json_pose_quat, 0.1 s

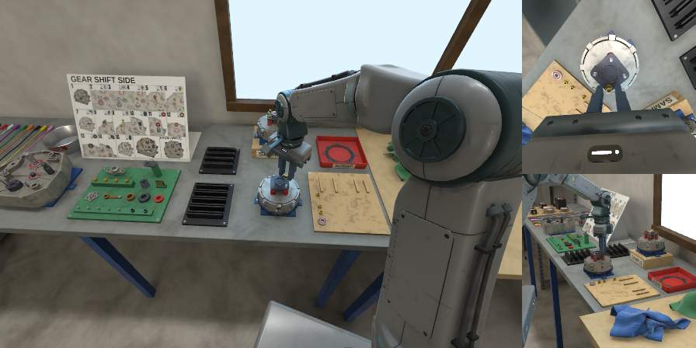R 474 275 116, 0 0 -100, 32 95 0, 21. Base. Head 21 46. Camera -1 178 616, 65 24 -72, 35 -94 0
{"arm": {"position": [0.474, 0.275, 0.116], "rotation": [0.002, 0.162, 0.987, 0.000], "gripper": 0.021}, "base": [0.000, 0.000, 0.000], "head": [0.359, 0.809]}

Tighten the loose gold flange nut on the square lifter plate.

{"arm": {"position": [0.474, 0.276, 0.116], "rotation": [0.002, 0.093, 0.996, 0.000], "gripper": 0.000}, "head": [0.356, 0.809]}
